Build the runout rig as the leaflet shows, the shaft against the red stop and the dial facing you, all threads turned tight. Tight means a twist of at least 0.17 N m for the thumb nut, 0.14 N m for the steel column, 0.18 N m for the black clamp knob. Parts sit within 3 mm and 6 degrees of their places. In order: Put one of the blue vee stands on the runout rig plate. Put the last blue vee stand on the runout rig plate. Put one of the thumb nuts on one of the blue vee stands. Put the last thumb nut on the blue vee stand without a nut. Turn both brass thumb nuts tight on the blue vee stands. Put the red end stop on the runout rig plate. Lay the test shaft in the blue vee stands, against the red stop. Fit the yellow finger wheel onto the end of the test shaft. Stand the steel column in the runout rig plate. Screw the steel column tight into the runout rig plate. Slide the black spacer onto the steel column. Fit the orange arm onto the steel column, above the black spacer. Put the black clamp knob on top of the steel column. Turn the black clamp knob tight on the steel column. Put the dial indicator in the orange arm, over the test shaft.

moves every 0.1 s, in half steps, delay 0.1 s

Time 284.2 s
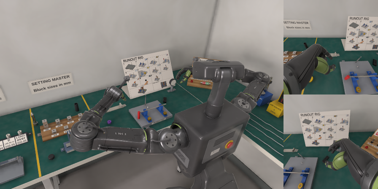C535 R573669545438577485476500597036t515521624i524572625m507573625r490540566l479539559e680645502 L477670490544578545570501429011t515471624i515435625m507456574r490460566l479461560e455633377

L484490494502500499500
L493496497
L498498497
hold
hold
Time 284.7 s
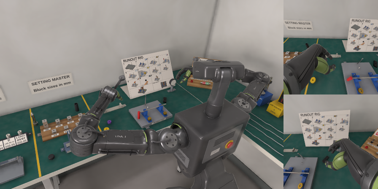C535 R573669545438577485476500597036t515521624i524572625m507573625r490540566l479539559e680645502 L474669489545577545570501429011t515471624i515435625m507456574r490460566l479461560e456636374

hold
hold
hold
L502498499
hold
L502498499
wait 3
Rt500497501i499505501m499496498
Rt500487502i497516502m498483488
Rt500475500i494526500m499472467
Rt501472498i494526498m500477458
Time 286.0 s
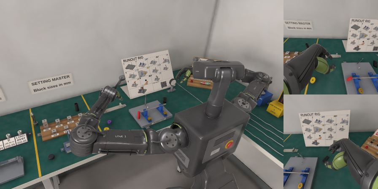C535 R573669545438577485476500597040t515517625i523578627m506567622r490540566l479539559e680645502 L474669489545577545570501429011t515471624i515435625m507456574r490460566l479461560e456636374

Rt500478497i494518496m501488464
Rt500488498m501498480
hold
Ri500503499
hold
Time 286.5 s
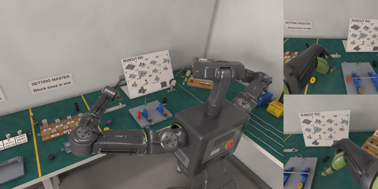C535 R573669545438577485476500597070t515488623i515602625m506544575r490540566l479539559e680645502 L474669489545577545570501429011t515471624i515435625m507456574r490460566l479461560e456636374

hold
hold
hold
B498504500
B495512500
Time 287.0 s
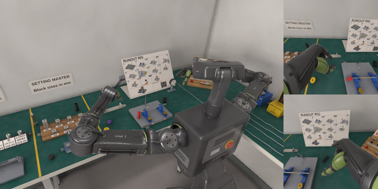C535 R573669545438577485476500597071t515488623i515604624m506544575r490540566l479539559e680645502 L474669489545577545570501429011t515471624i515435625m507456574r490460566l479461560e456636374

B490522499
B486532499
B482541499
B478548498
B475554498
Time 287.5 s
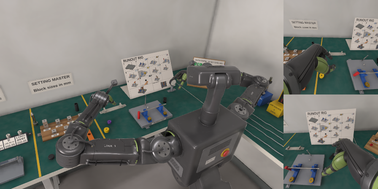C535 R563669531438577485476500597071t515488623i515604624m506544575r490540566l479539559e671644490 L463669475545577545570501429011t515471624i515435625m507456574r490460566l479461560e447636362

B474557498
B474559498
B474559498
B475556499
L502498499 B477552499
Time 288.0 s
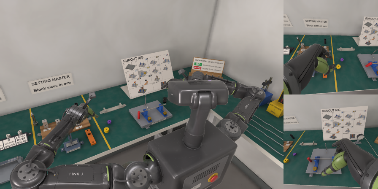C535 R543669503438577485477500597071t515488623i515604624m506544575r490540566l479539559e652645461 L443669447545577545570501428011t515471624i515435625m507456574r490460566l479461560e426636336

B479546498
B482539498
B487530499
B491521500
B495511500
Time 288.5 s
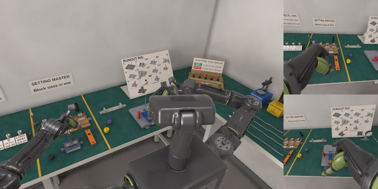C535 R529669483438577486477499597071t515488623i515604624m506544575r490540566l479539559e636645439 L429669428546577545569501428011t515471624i515435625m507456574r490460566l479461560e410635315

hold
hold
hold
hold
hold
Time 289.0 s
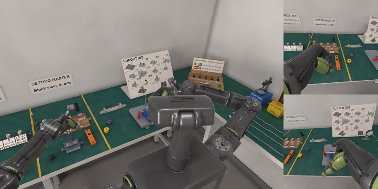C535 R529670483438577486477500597071t515488623i515604624m506544575r490540566l479539559e635645437 L429669428546577545569501428011t515471624i515435625m507456574r490460566l479461560e408635313

hold
hold
hold
hold
hold
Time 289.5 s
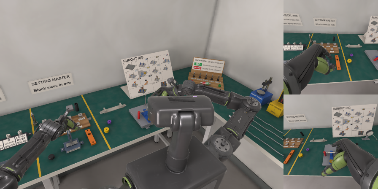C535 R528669482438577486477500597071t515488623i515604624m506544575r490540566l479539559e634645437 L428669427546577545569501428011t515471624i515435625m507456574r490460566l479461560e408636313

hold
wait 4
R482508488500504500500t500504501i500498501
R461520478501510502500t500517501i499488501
R441530469499516503500t500516501i500488501
R427538462499518503500t500513500i500488500
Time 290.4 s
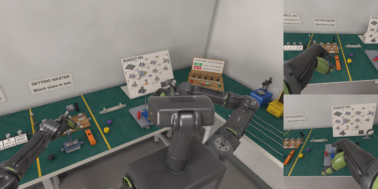C535 R524672480437577488481499598064t515493624i515600625m506544574r490540566l479539559e632644439 L428669427546577545569501428011t515471624i515435625m507456574r490460566l479461560e408636313

R422540458499520503500t500512500i500490500
R423540460501522504500t500507500i500489500e413498550
R424540462501522504500t500507500i500496500
R423540460501520504500i500496500
R423540460501520504500t500509500i500493500m500500499r500500499
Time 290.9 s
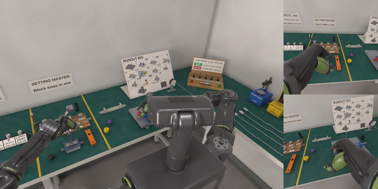C535 R503683471434575501500499600037t515511624i515582626m506544574r490540566l479539559e610644453 L428669427546577545569501428011t515471624i515435625m507456574r490460566l479461560e408636313

R421540461501520504500t500501500i500498500m500500499r499500500e376520527
R421540461499520503500t501510499i501489499m500500499r500500499l500500499e371520516
R424540462499522503500t500497500i500502500m500500501r500500501l500500501e374528505
R434536465502518503500i500503500m500500501e390538494 Le499504498
R447528471501514502500l500500501e416548489
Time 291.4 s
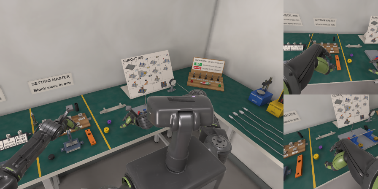C535 R480695461433573514519499598024t515519624i516574625m506544574r490540565l479539559e576651459 L428669427546577545569501428011t515471624i515435625m507456574r490460566l479461560e408636313

R462518479499512503500t500497500e442542488
R477514487499508503500
R487508492
R495502496500502500500
hold
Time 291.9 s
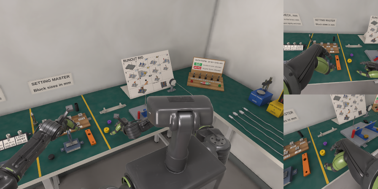C535 R470700456434572520528499596033t515514624i515580626m506544575r490540566l479539560e561660456 L428669427546577545569501428011t515471624i515435625m507456574r490460566l479461560e408636313

R502498499
hold
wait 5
R494504513e502516499
R484512530e503530498
R474520541
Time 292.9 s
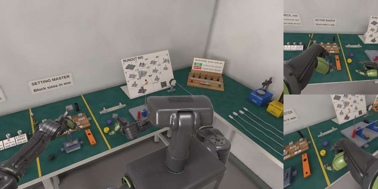C535 R468702458434572520529499596033t515513624i515580626m506544575r490540566l479539560e561661456 L428669427546577545569501428011t515471624i515435625m507456574r490460566l479461560e408636313

R467524548
R466528547
R471532539
R479532523
R487532509e486512493
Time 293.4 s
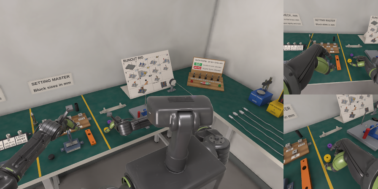C535 R460710471434572520529499596033t515513624i515580626m506544575r490540566l479539560e558667454 L428669427546577545569501428011t515471624i515435625m507456574r490460566l479461560e408636313

R491526504
R494518502
R498510501
R500504500e499516496
hold
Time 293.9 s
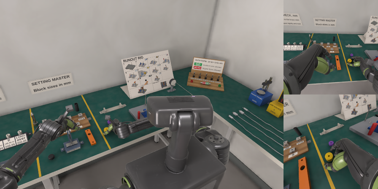C535 R457716472434572521529499596033t515513624i515580626m506544575r490540566l479539560e555670453 L428669427546577545569501428011t515471624i515435625m507456574r490460566l479461560e408636313

hold
hold
R502500496t500506500i500495500
hold
Ri500495500
R502498499t500504500i500495500
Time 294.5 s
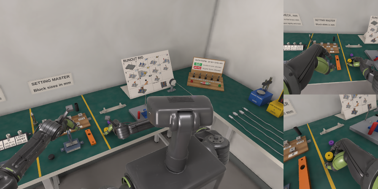C535 R457716471434572520529499596027t515518624i515576626m506544575r490540566l479539560e555672452 L428669427546577545569501428011t515471624i515435625m507456574r490460566l479461560e408636313

Rt500504500i500495500
Ri500495500
Rt500504500i500495500
Rt500504500i500494500
Rt500504500i500494500
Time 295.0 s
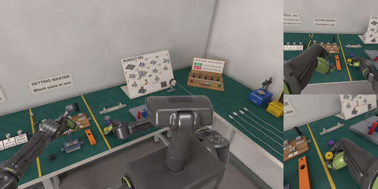C535 R457716471434572520529499596019t515523624i515570626m506544574r490540566l479539560e555672452 L428669427546577545569501428011t515471624i515435625m507456574r490460566l479461560e408636313

Rt500504500i500494500
Rt500504499i500495498m500500499r500500499l500500499
Rt501512497i502487496m500500497r500500497l500500497
Rt502520494i503480493l501500497
Rt502522493m500500497r500500497
Ri503479493m500500497r500500497l501501497
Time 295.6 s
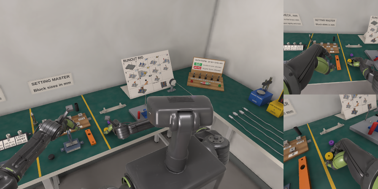C535 R457716471434572520529499596015t515525624i516566625m506544572r490540564l479539558e555672452 L428669427546577545569501428011t515471624i515435625m507456574r490460566l479461560e408636313

Rm500500497r500500497
R502494499m500500497r500500497
R504486499t501521494m500500497r500500497l500500498
R509460503502498496500
R516434509505496489500m500500497r500501497l500500498
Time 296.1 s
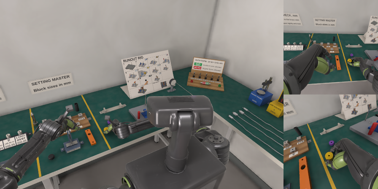C535 R457715471434572520529499596014t515526624i516566625m506544568r490540560l479540554e555672452 L428669427546577545569501428011t515471624i515435625m507456574r490460566l479461560e408636313

R530418516509492477500e514432517
R544414523513488465500m500500497l500501498
R552414531514486460500t503521494m500501498r499501499
R558424533514486460500
R569438538511486459500e539436508
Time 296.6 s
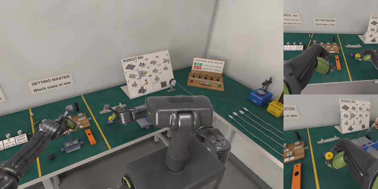C535 R465697475448583522520487597014t515526624i516566625m507544564r491541557l479541552e560655456 L428669427546577545569501428011t515471624i515435625m507456574r490460566l479461560e408636313

R576454543507486457500t502521494m500501499r500501499l500501499e545444506
R580474545506486458500e548456504
R584488547506486458500
R585496549504486459500
R584496547504486459500
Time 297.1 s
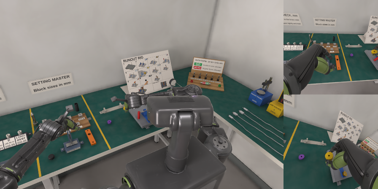C535 R488685488485596524497475597015t515526624i516566625m506546563r490542556l478542551e573641458 L428669427546577545569501428011t515471624i515435625m507456574r490460566l479461560e408636313

R587498548504486459500e547480498
R587498548502488460500e545480496
R587498548498488461500e540484495
R585500549495486460500
R585500549492486459500
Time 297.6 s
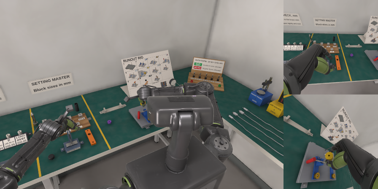C535 R511685500516595525477478595015t515526624i516566625m506546563r490542556l478542551e587637457 L428669427546577545569501428011t515471624i515435625m507456574r490460566l479461560e408636313

R587500548494488458500
R586504546495488460500
R584512547493486461500e521496496
R583524546491486461500
R578534542488486460500
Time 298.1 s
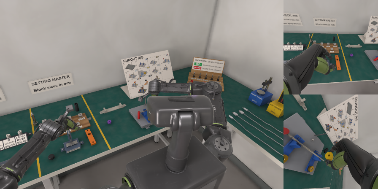C535 R538686515551583523460500591015t515526624i516566625m506546563r490542556l478542551e595635456 L428669427546577545569501428011t515471624i515435625m507456574r490460566l479461560e408636313

R568546537488488464500
R553550529490490471500
R528546513493494483500
R504534499
R497522495
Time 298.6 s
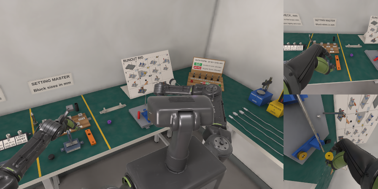C535 R555698524571567521454522586015t515526624i516566625m506546563r490542556l478542551e596640456 L428669427546577545569501428011t515471624i515435625m507456574r490460566l479461560e408636313

R497516495e494504502
R498510497e494502502
R499504498e496500501
hold
R501498497
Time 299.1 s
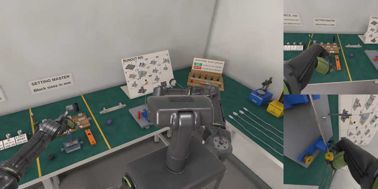C535 R554702523571567521454522586015t515526624i516566625m506546563r490542556l478542551e595642457 L428669427546577545569501428011t515471624i515435625m507456574r490460566l479461560e408636313

hold
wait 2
R499496498499498503500
R495494496
R495494496
R495496496
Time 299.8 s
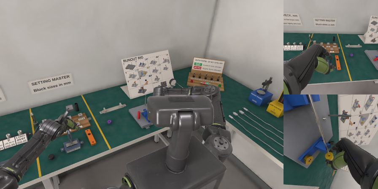C535 R553702523570568522453521586015t515526624i516566625m506546563r490542556l478542551e595642457 L428669427546577545569501428011t515471624i515435625m507456574r490460566l479461560e408636313

R497498495
R498498494
R499498496
R498500497
R496500498
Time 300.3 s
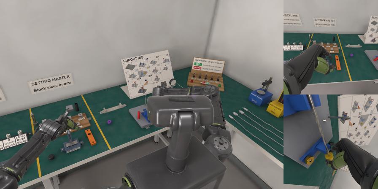C535 R552702522570568522453521586015t515526624i516566625m506546563r490542556l478542551e594641457 L428669427546577545569501428011t515471624i515435625m507456574r490460566l479461560e408636313

R497498499
R499496498
R499496496
R498496494
R498498497
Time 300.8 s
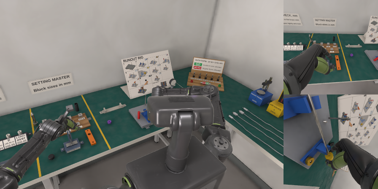C535 R551702522570568522453521586015t515526624i516566625m506546563r490542556l478542551e594642457 L428669427546577545569501428011t515471624i515435625m507456574r490460566l479461560e408636313

R498498497
hold
hold
R502498499
hold
